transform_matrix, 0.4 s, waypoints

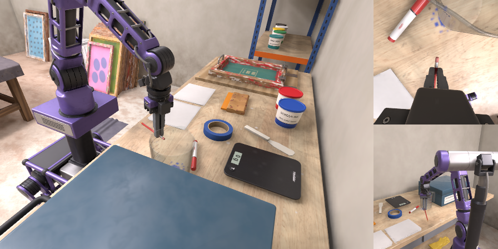R 465 -65 65, -3 2 -100, -47 -88 0, 5. Camera 763 -552 493, -31 76 -57, 91 41 5
matrix: 0.879 -0.475 -0.033 0.465 -0.475 -0.880 0.016 -0.065 -0.037 0.001 -0.999 0.065; gripper: 0.005

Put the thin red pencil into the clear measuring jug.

matrix: 0.739 -0.594 0.317 0.500 -0.546 -0.804 -0.235 -0.094 0.394 0.000 -0.919 0.193; gripper: 0.000
